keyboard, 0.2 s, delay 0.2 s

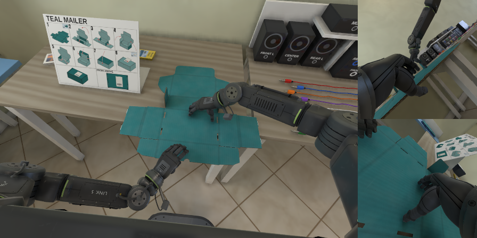R 96 584 414, -2 100 1, -95 -2 32, 81, tips 12 -8 104, 18 90 103, 4 85 105, -10 86 102, -23 84 88. L 12 589 235, 50 64 58, -42 77 -49, 46, tips 12 -10 104, 18 -69 105, 4 -69 105, -10 -70 102, -23 -71 92. Base. Head 5 55. Camera 1397, 0 82 57, 100 0 0

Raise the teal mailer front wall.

R> x2 thumb 0 1 1 middle 0 1 0 L> d1 r25 w10 k1 j1 x10
